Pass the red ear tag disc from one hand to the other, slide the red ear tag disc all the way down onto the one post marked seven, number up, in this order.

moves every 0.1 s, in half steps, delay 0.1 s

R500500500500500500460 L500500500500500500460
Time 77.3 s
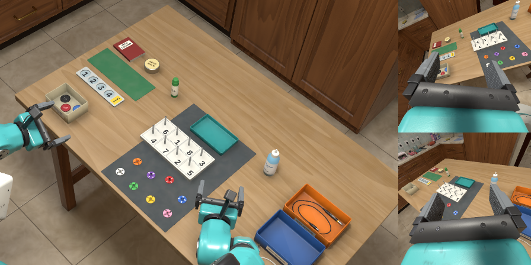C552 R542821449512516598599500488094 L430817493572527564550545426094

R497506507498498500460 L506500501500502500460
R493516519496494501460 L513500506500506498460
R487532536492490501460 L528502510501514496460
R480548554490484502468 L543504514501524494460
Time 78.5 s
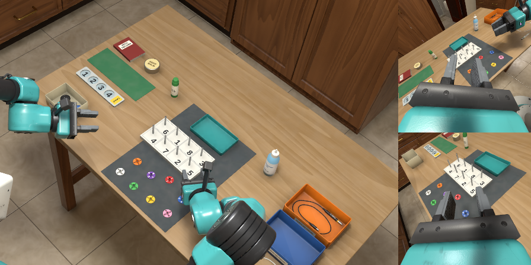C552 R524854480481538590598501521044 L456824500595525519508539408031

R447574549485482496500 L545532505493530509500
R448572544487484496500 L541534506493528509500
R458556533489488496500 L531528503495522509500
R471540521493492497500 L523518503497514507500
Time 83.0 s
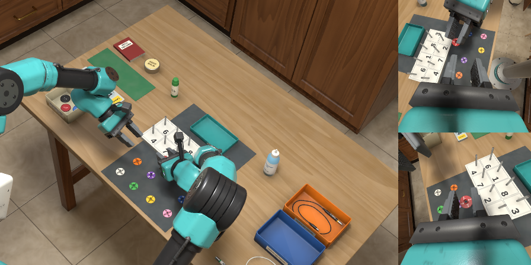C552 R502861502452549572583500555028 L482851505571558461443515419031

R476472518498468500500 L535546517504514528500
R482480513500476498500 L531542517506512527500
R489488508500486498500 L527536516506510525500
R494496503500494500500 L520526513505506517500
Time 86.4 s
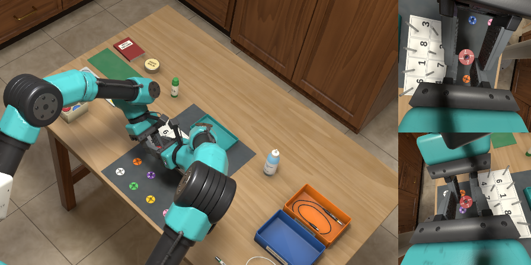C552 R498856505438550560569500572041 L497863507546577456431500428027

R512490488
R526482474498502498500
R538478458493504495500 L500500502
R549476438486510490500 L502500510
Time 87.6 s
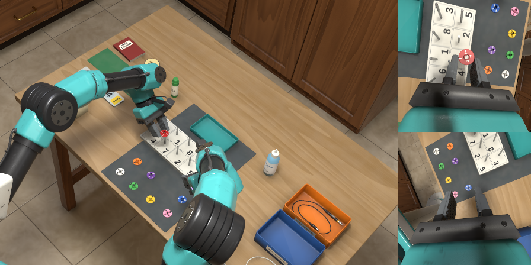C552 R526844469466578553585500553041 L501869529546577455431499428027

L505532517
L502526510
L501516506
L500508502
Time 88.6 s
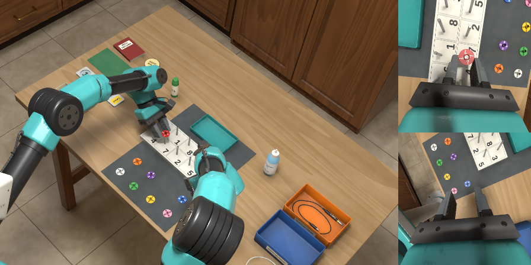C552 R526844469467579552585500553041 L501875531546577456431500427027

L500512500
L500514500
L500518500
L500518502
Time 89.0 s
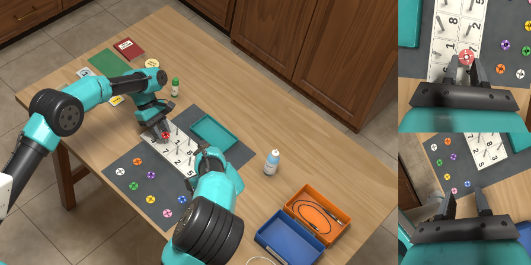C552 R526844469467579552585500553041 L501877531546577456431499428027

L500516502505500503500
L500512500509500509500
L498508500515500516500
L496506503519500521500
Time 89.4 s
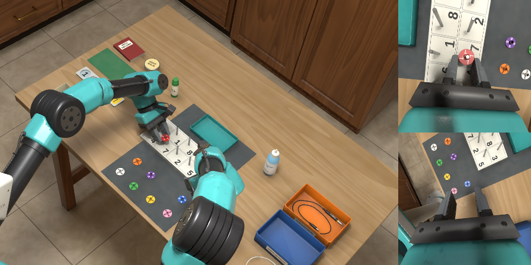C552 R526844469467579552585500553041 L501880531544580458431500428028

L498506502522500523500
L498506502522500523500
L498506500522500523500
L498506500524500523500
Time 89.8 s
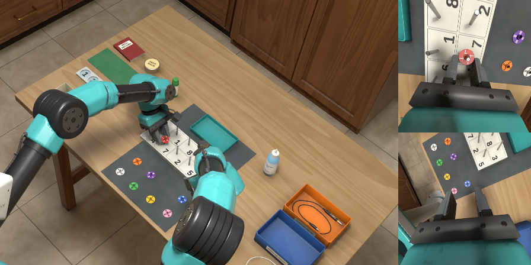C552 R526844469467579552585500553041 L501882532530591471431499427027

L498506500524500523500
L498506500522500523500
L498506502522500523500
L498506500521500521500
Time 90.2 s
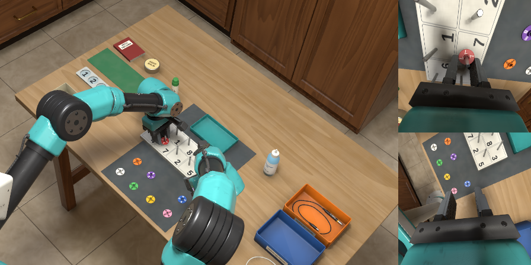C552 R526844469467579552585500553041 L500883532514598487431500427028

L500506500517500516500
L500508500510500511500
L500508500505500507500
L500506500
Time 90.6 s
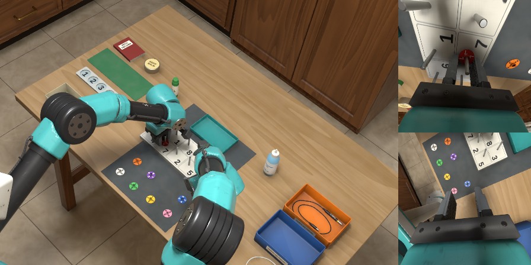C552 R526844469467579552585500553041 L500884533501600499431500427028

L500504500
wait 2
L498502500500500500490
L498500500500500500511
hold
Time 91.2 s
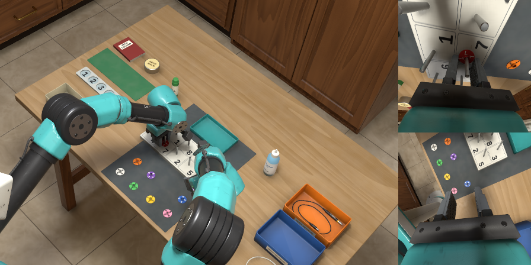C552 R526844469468579552585500553041 L500885533500600500431500427027

L500500500
hold
L500498500
L500488500
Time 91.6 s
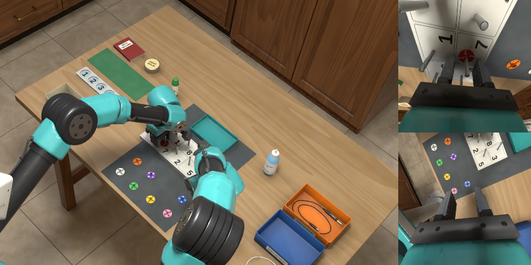C552 R526844469467579552585500553041 L500885533500600500431500427038

L500476500
L500456500
L500438500500500498500
L493430497497498496500
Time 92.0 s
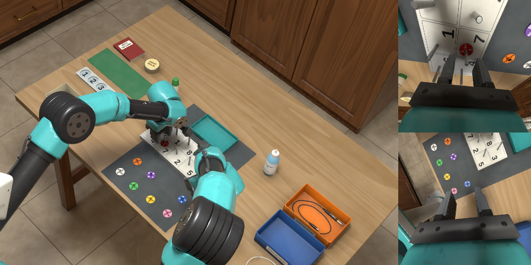C552 R526844469467579552585500553041 L500875533500600500431500427038

L481434495493496493500
L464440489488494486500
L451446485483490480500
L442448481480488477500
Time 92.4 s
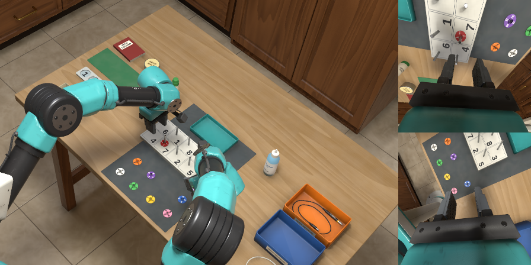C552 R526844469467579552585500553041 L494863531508599494434501425038

L438452481480488475500
L439454483480488475500
L443458484480488477500
L458468488485492482500
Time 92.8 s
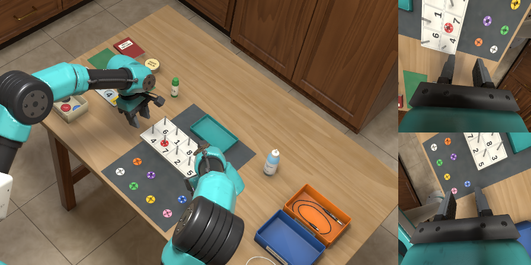C552 R526844469467579552585500553041 L480852526530593480443501418038

L474480492490494489500
L487492496493498495500
L496498499498500498500
hold
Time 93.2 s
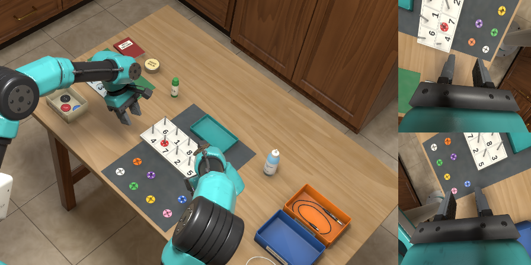C552 R526844469467579552585500553041 L476849525535591477445500417038

R502500500
hold
hold
hold
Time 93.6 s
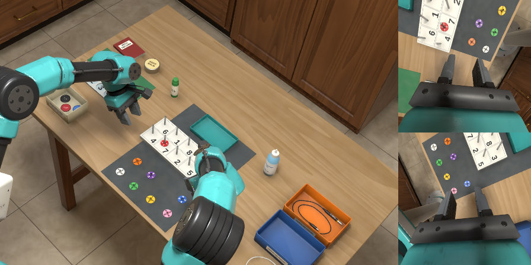C552 R526844469467579552585500553041 L476849525535591477445500417038

hold
hold
hold
hold
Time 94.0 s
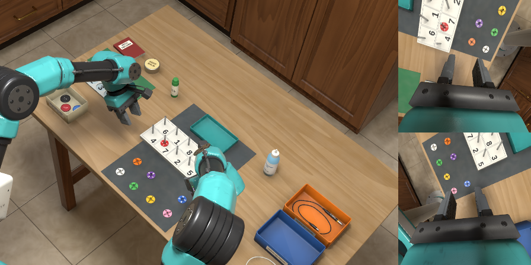C552 R526844469467579552585500553041 L476849525535591477445500417038

done
